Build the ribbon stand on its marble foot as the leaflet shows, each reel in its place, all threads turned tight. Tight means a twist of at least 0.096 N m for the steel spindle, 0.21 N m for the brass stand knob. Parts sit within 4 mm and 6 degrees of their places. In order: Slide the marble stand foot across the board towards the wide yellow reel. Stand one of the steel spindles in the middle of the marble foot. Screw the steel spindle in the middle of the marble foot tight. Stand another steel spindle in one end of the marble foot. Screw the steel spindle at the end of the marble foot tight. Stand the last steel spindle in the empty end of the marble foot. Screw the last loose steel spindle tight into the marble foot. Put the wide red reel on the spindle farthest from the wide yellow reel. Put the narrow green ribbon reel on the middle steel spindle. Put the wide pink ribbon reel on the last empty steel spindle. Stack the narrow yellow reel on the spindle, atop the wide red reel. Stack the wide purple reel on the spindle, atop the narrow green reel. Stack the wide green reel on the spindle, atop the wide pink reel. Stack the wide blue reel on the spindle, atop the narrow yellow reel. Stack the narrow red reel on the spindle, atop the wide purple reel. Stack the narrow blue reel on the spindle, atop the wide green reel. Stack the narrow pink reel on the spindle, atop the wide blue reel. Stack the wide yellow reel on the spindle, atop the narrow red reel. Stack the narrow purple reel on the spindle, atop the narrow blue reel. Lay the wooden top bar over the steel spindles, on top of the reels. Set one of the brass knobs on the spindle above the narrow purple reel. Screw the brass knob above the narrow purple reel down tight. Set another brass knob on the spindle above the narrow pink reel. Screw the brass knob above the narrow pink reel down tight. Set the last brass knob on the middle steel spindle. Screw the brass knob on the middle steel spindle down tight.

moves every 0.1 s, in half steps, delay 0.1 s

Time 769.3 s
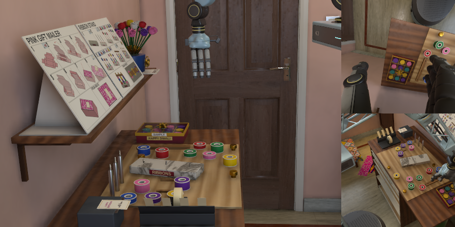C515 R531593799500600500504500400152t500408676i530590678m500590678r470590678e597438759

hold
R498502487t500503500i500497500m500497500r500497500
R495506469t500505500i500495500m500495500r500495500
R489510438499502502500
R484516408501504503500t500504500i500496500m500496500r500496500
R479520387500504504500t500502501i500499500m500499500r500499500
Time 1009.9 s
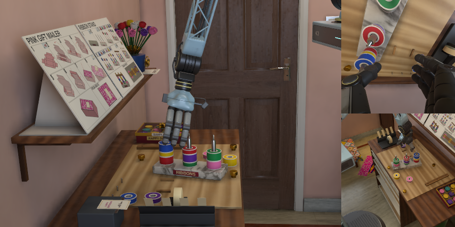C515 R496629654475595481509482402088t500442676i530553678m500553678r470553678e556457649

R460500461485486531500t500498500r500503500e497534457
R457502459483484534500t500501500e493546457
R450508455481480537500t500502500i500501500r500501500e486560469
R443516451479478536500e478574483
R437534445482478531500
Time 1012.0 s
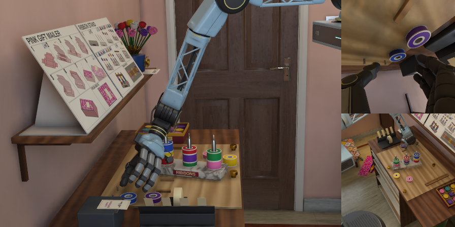C515 R461655619454569445551470419091t500442676i530556678m500556678r470555678e546504642

R483528481t500511500i500489500m500489500r500489500
R487520483t500512500i500489500m500489500r500489500
R491516488t500512500i500489500m500489500r500488500
R493510492t500512500i500488500m500488500r500488500
R496506495t500512500i500488500m500488500r500489500
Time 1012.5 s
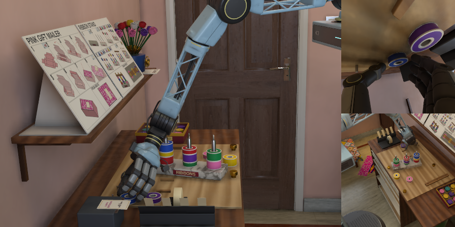C515 R457661615453569445551470419059t500457676i530540678m500540678r470539678e546512642

Rt500502500i500499500m500498500r500499500
R501502498t500507499i500496499m500496499r500496499
Rt500513497i500493498m500493498r500493498
R501498498t500517496i500490498m500491498r500490498
R500482500r500493499
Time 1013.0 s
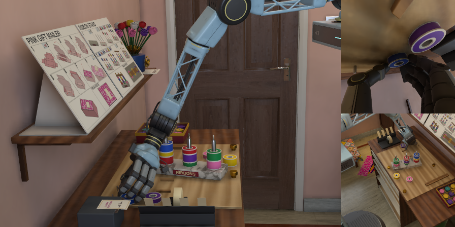C515 R457662614453569445551470419038t500468675i530533678m500529677r470528677e547513642

R503466502t500511497i500487497m500495499r500495499
R518452513500508500500t500506499i500489498m500498500r500499500
R535448523500516500500t500500501i500492499m500502501r500503501
R556446532500524500500t500499501m500504502r500504502
R569446540500530500500i500493499m500504501e524418458
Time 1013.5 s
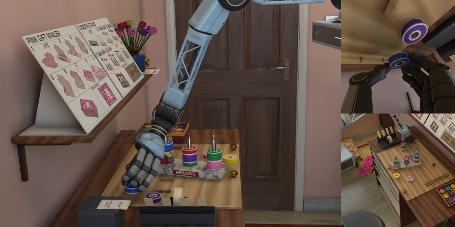C515 R462651617449569449544470416033t500469676i530534679m500525677r470525677e547502640

R576446544500532500500
R578448545502534501500r500501500
R577452546502534501500t500502499
R579458547500536500500i500495499m500501500r500501500
R579462547500536500500t500502499
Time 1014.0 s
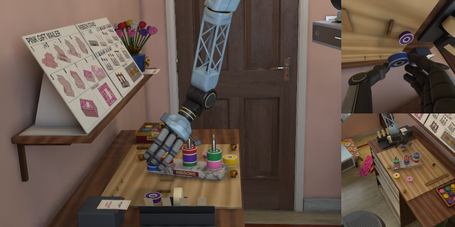C515 R482638630436569466517470406038t500466676i530533679m500528678r470527678e555482629

R581464548500536500500t500503499i500494499
R581466548500536500500t500504499m500499500r500499500
R581468548501538498500t500505499i500493499
R581470548503538499500t500506499m500498500
R581470548502538501500
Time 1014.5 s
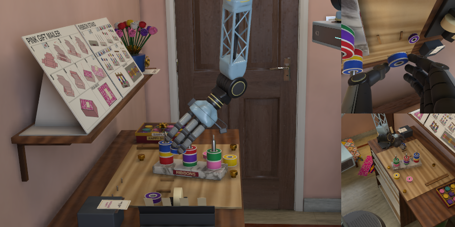C515 R503628643429570488486470406038t500466676i530532679m500528678r470527678e563470620

R581468548502538501500t500504499i500494499
R581470548500538500500t500503499m500501500
R579470547500536500500t500502499i500495498r500501500
R573472546502536501500t500502500
R562476537502530501500i500495499m500501500
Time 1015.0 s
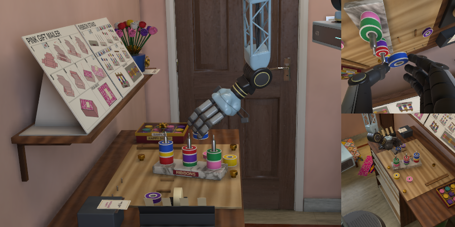C515 R524620656429569512456470415038t500466676i530532679m500527678r470527678e572463613

R550482529500524500500t500504499i500494499m500499500
R533498519501516498500t500506499r500499500
R516512512501510498500t500505499
R504512505t500503499i500495499m500501500r500501500
Rr500501500
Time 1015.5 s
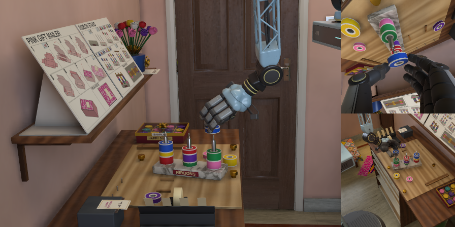C515 R533619663432570523443470423037t500467676i530532679m500527678r470527678e576461609

Ri500495499
hold
R500502500
R506510501
R512520502496498500500t500504499i500494499r500499500
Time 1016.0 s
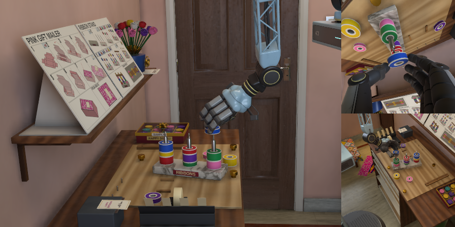C515 R534619663432570524443471423038t500466676i530532679m500528678r470528678e576461609

R511534501t500505499m500499500
R505550503
R500558500t500506499
R501556498t500503500
R502546501t500502500i500495499m500501500r500501500
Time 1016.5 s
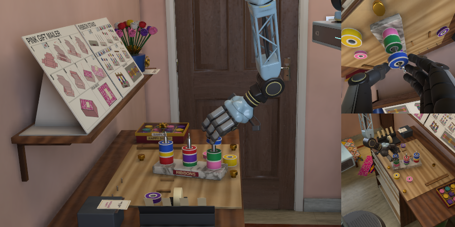C515 R535631663432570522444469423037t500467676i530533679m500527678r470527678e571473608

R502534501
R502518501
hold
hold
R500484500
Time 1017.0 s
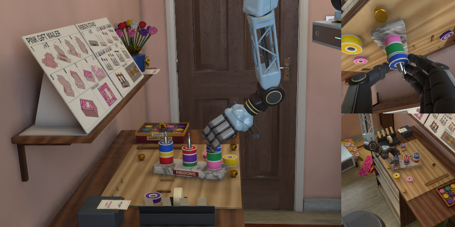C515 R535637663432570522444469423039t500466676i530533679m500528678r470528678e569481607

R500470500
R502458501
R502454501
R500450500
R500452500
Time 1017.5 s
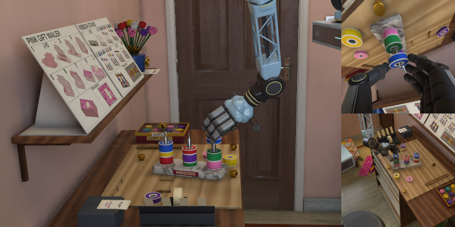C515 R535628663432570522444469423039t500466676i530532679m500528678r470528678e571472608

R500458500
R500468500
R498482499
R500494500
hold
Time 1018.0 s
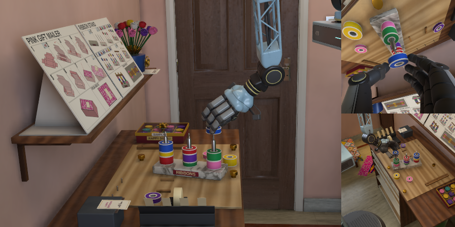C515 R535619663432570522444469423039t500466676i530532679m500528678r470528678e575462610

hold
R500514500
R500528500498500499500
R500542500
R500548500
R502552501
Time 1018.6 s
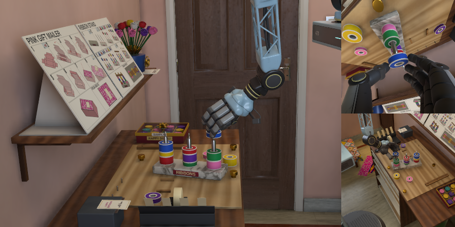C515 R535625663432571521444469424039t500466676i530532679m500528678r470528678e572467609

R500550500
R499542502
R500530500
R502514501
R502504501
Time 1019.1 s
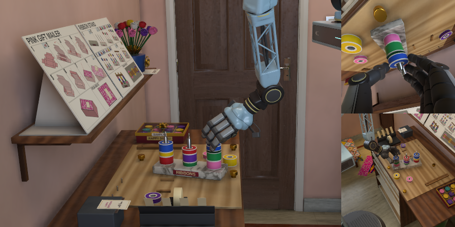C515 R535636663432570521444469424039t500466676i530532679m500528678r470528678e569480607

hold
hold
R500500500t500502499i500497499
R500502500t500501500i500499500
R500500500t500499500i500501500m500501500r500501500
R500494500i500501500
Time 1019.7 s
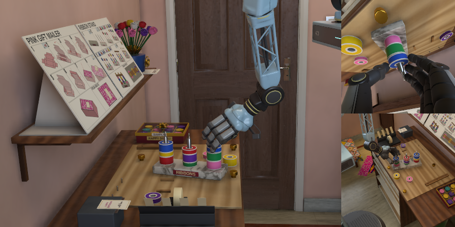C515 R535637663432571521444469424039t500466676i530533679m500528678r470528678e569481608

R501480503t500498500i500501500m500502500r500502500
R500466507499500497500t500498500i500501500m500502500r500502500
R500452523494500490500t500495500i500505500m500506500r500506500
R498444543491500483500t500492499i500507499m500510500r500510500
R496448560488498477500t500490499i500509499m500512500r500512500e480398599
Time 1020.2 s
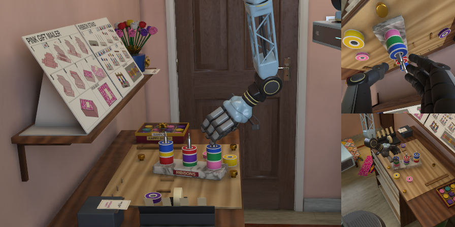C515 R535629666436574520442470424047t500462676i530537679m500533678r470532678e569472612

R496454564487498474500t500489500i500510499m500512500r500513500e482400621
R498464564488498472500t500489500i500511500m500512500r500512500e481408634
R497476561488496472500t500488500i500511500m500512500r500512500e485424634
R496486560490496473500t500488500i500511500m500512500r500512500e489438632
R496494555492496474500t500488500i500511500m500511500r500511500e490454626
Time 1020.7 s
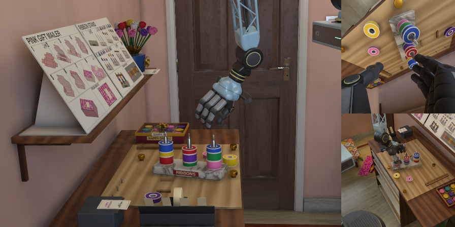C515 R535620682454588510438476425081t500447676i530552678m500551678r470551678e563448641

R496502551491496476500t500492500i500507500r500508500e491470608
R497510549492494477500e490484598
R497514549494494478500e491490605
R496524548494496478500e487502615
R497540546494496478500
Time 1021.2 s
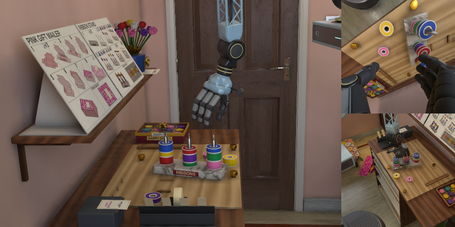C515 R534622694473596504437485424099t500438676i530560678m500560678r470560678e560442669

R497554545494494478500
R497566545494494478500
R497580546494494478500
R497582542495496481500
R497578533496496486500
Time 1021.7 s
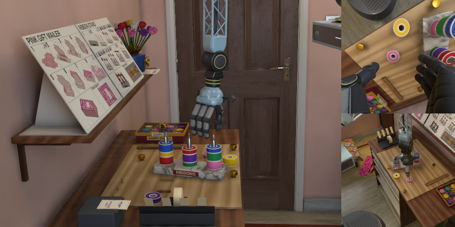C515 R534640707493600499439495421099t500437676i530560678m500560678r470560678e554453701

R499562518498496492500
R501544505
R500524500
hold
R500502500
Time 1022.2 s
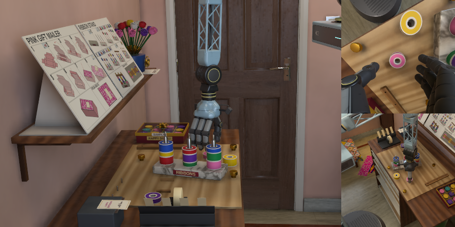C515 R533652710498600498441497420099t500437676i530560678m500560678r470560678e551468713

hold
R502500501t500503500m500499500r500499500
R502510501t500506500i500496500m500496500r500496500
R501526498t500510500i500493500m500492500r500492500
R501538498t500511500i500490500m500490500r500490500
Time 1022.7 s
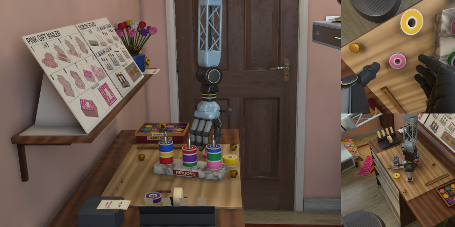C515 R534654710498600498440497420094t500441676i530559678m500558678r470558678e550469713

R498538499i500489500m500489500r500489500
R500534500i500488500m500489500r500489500
R500526500t500506500i500488500m500488500r500489500
R500518500t500509500i500488500m500488500r500488500
R498508499t500511500i500489500m500490500r500489500
